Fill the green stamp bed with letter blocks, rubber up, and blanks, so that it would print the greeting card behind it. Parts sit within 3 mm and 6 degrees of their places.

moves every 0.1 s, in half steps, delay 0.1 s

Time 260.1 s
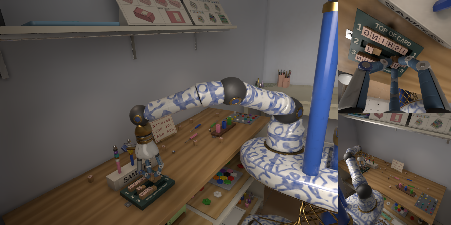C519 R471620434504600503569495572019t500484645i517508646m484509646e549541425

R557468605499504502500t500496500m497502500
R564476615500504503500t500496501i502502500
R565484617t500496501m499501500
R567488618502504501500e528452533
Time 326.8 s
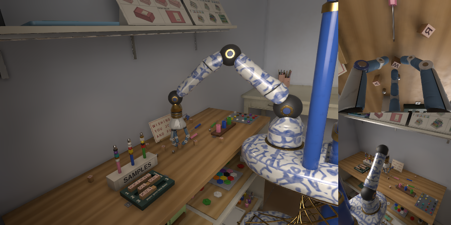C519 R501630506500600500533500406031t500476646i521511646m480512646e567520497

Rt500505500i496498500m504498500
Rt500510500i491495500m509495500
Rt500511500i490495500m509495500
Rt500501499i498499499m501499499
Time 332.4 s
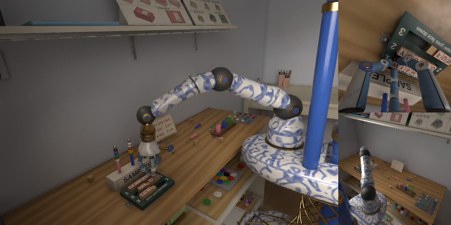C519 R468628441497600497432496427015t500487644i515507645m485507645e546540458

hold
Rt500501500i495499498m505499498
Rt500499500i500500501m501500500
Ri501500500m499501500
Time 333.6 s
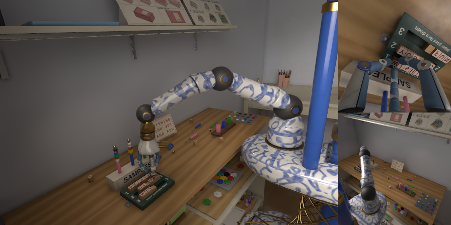C519 R468625441497600497432496427021t500483645i518509645m483509646e546539458

R506476505t500494502i502502501m497503501
R523472519i502502501
R547466540501498498500t500497501
R570464566i501501500
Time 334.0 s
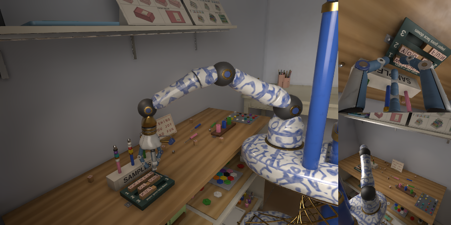C519 R473620445497600497432496426029t500478646i520511646m480511647e551531461

R582472586500498497500
R586482600500496497500
R583488608501496498500
R576490613501496498500
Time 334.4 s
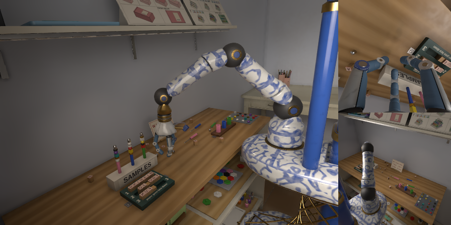C519 R490615464497600497434496425030t500477647i520511646m480511647e564515471

R571492616e551464539
R566496620501498498500
R561496619503496497500
R556498622
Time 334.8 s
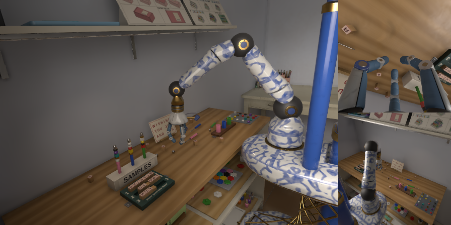C519 R504614489498600498436497423030t500477647i520511646m480511647e574509479

R552498624501496498500
R549500624501496498500
R545500626
R541500628501498498500
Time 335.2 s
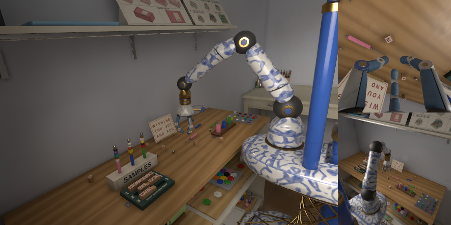C519 R515614514499600498438497422030t500477647i520511646m480511647e579508489

R537502630501496498500
R534502630503496500500
R528504631503496500500
R525504631
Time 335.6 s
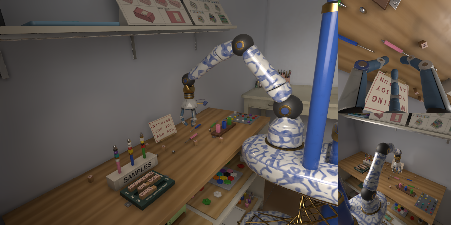C519 R522614541499600498440498420030t500477647i520511646m480511647e580512501

R520506632503498500500
R517508632503496500500
R513510631503496500500
R508514630503496500500
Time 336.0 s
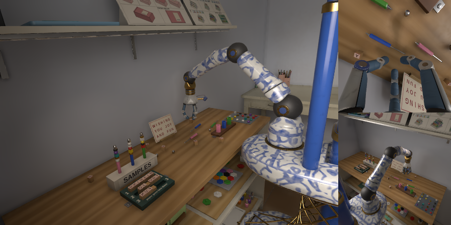C519 R526616569500600498442499418030t500477647i520511646m480511647e579523515

R504518626503496500500
R502520607
R499520574503498500500
R497514539
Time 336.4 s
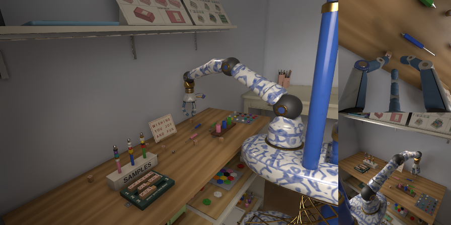C519 R528620591501600499444499417030t500477647i520511646m480511647e576541528

R496506515
hold
hold
hold
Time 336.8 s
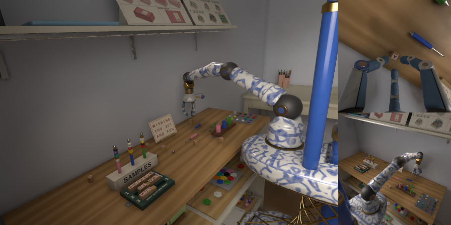C519 R527621593501600500444500417030t500477647i520511646m480511647e575543529

hold
R502506501
R503514503
R505526504
R505530504500502503500
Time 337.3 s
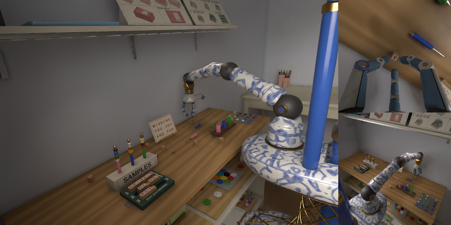C519 R528623593501600500444500417030t500477647i520511646m480511647e575544530

R503530503
R500526500
R498520499
R500514500
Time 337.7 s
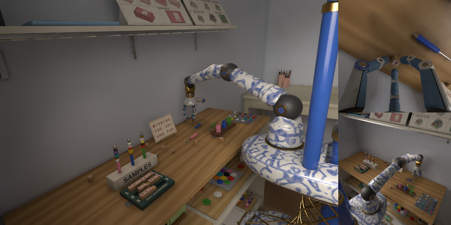C519 R528629594500600500443500418030t500477647i520511646m480511647e576546531

hold
R500502500
Rt500503500i498499500m503498500
Rt500509500i493496500m508496500
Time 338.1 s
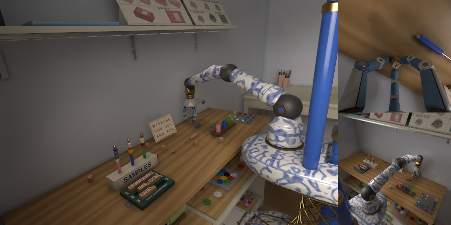C519 R528630594499600500443500418030t500477647i520511646m480511647e576546531

Rt500512500i490495500m510494500
Rt500505500i491495500m505497500
Rt500505500i501501500m501500499
Rt500502498i495498497m507497496
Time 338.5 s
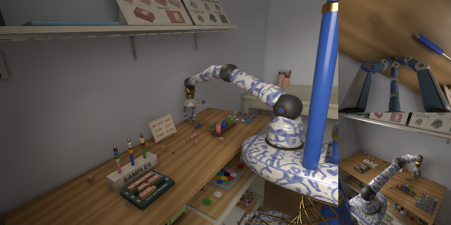C519 R528630594499600500443500418016t500486647i515508648m485508648e576546531

Rt500506497i491496495m511495494
Rt500507496i487493493m514492493
Rm513493494
Ri488495494m512494494
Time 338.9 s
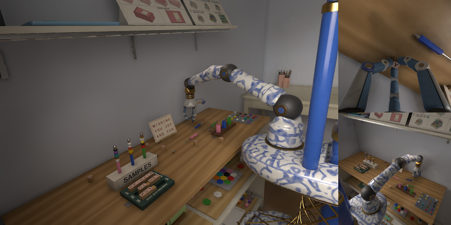C519 R528630594499600500443500418014t500487646i515507646m486507647e576546531

Rm512495494
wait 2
R500490500
R501480498500502500500
R501458493500514500500
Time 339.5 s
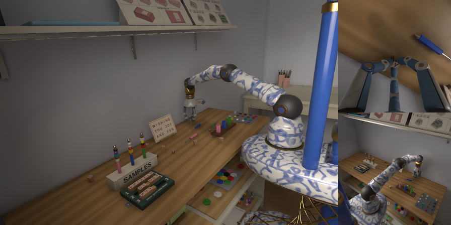C519 R528629594499600500443500418014t500488646i515507646m486506647e576545530

R505438481500530500500
R513430452500556500500e505420453
R521436422498578499500
R527452396498590499500
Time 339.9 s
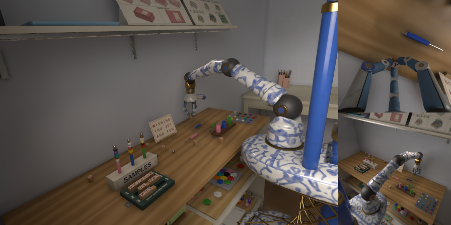C519 R530617587499600501422500438014t500488646i515507646m486506647e577530521

R530470383497594500500
R532480377497596500500
R532486377497598500500
R534492375498596499500m513496494
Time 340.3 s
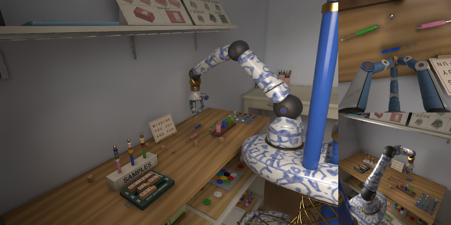C519 R535611563499600501400499500014t500488646i515507646m486506647e582511502

R534494375498596499500
R532496374496596499500
R531500376496596499500
R531506379497594500500
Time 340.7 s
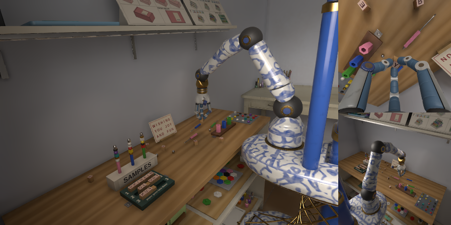C519 R542610537499600501423498564014t500488646i515507646m486507647e590501484

R530510386498590499500
R523512414498568499500i487496495
R513514449498544499500
R505510478497522500500
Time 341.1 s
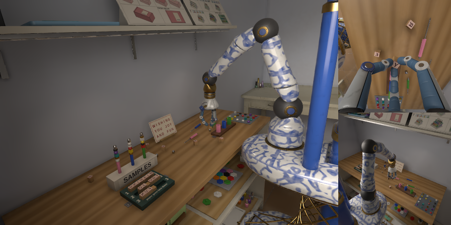C519 R547612517499600502468498595014t500488646i515507647m486507647e597498476

hold
R501498498
hold
R500500500
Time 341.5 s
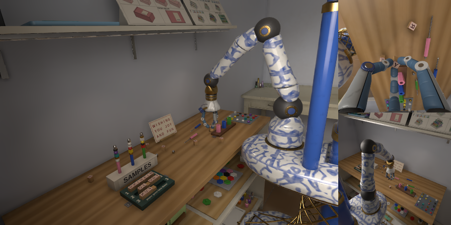C519 R547613515499600501474499597014t500488646i515507647m486507647e597497476

B498506500
B495516500
B492524500
R498498496501500498500 B491526500
